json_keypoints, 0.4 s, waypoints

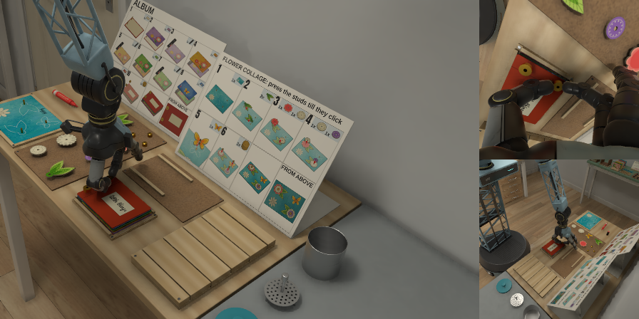R 755 40 854, 8 3 -100, 91 40 9, 13, tips 0 -21 157, 30 103 172, 0 15 160, -30 104 172. Base. Camera 110 -757 1666, 67 45 -59, 61 -79 10
{"arm": {"points": [745.2, 35.9, 973.7, 739.6, 33.3, 852.7, 770.1, 46.7, 855.6], "thumb": [0.0, -21.3, 157.3], "index": [30.3, 103.4, 171.7], "middle": [0.0, 15.5, 160.0], "ring": [-30.3, 103.6, 172.2]}, "base": [0.0, 0.0, 0.000]}

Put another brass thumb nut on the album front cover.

{"arm": {"points": [744.6, 37.6, 973.3, 738.0, 34.3, 852.2, 770.1, 48.8, 855.2], "thumb": [0.0, -22.3, 157.3], "index": [30.3, 103.9, 172.1], "middle": [0.0, 16.5, 160.0], "ring": [-30.3, 104.2, 172.3]}, "base": [0.1, 0.0, 0.000]}
